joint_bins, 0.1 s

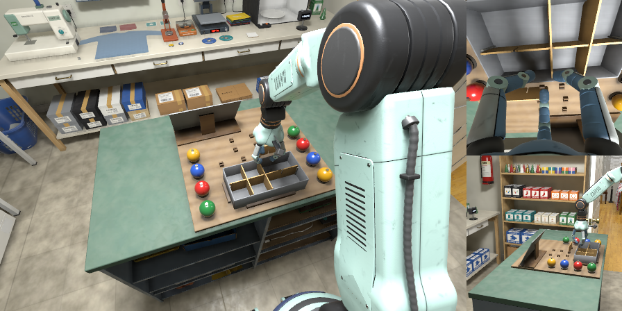R joints 7 25 103 1 46 -64, 474 -62 962, -1 0 -100, 56 83 -1, 34, tips 0 -26 146, 21 12 146, -21 12 146. Torso joints 289. Base. Camera 45 187 1536, 62 -19 -76, -30 -95 0

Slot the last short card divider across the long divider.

131 133 118 129 131 155 61 128 128 128 128 128 128 128 128 128 128 128 128 128
